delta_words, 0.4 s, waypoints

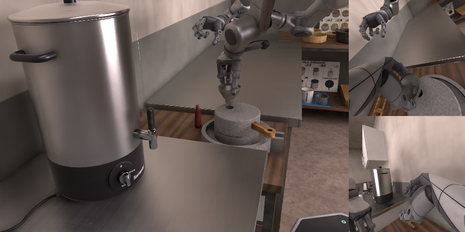R 119 240 1229, -18 53 -83, -87 -48 -12, 47, tips 13 19 134, 26 82 136, 7 83 136, -11 43 71. L 179 373 1027, 0 100 0, 20 0 -98, 72, tips 11 -7 134, 26 -95 136, 7 -96 135, -11 -46 60. Base. Camera 1366, -2 42 91, 100 5 0

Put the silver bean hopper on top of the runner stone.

R right 0 tipaway 0 open 1t500500500i500500500m500500500r500500500 L down 2 away 1 close 15t500475498i498512500m500513499r500500500 B500500500
